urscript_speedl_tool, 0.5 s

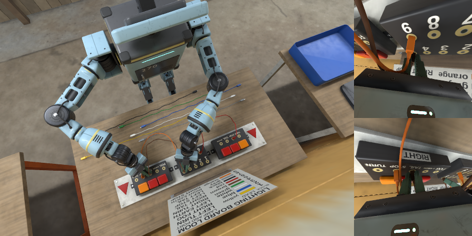R -157 955 12, 52 76 -40, 60 1 80, 11. L 39 953 30, -8 75 -65, 99 0 -13, 11. Base. Camera 1885, 0 95 32, 100 0 0

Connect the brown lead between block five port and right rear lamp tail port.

speedl(in_tool([-0.001, 0.001, -0.003, 0.01, 0.00, 0.02]), a=5) # right
rq_move(207) # right
speedl(in_tool([-0.003, 0.000, -0.003, 0.00, 0.00, 0.00]), a=5) # left
rq_move(194) # left
set_base([0.000, 0.000, 0.000])
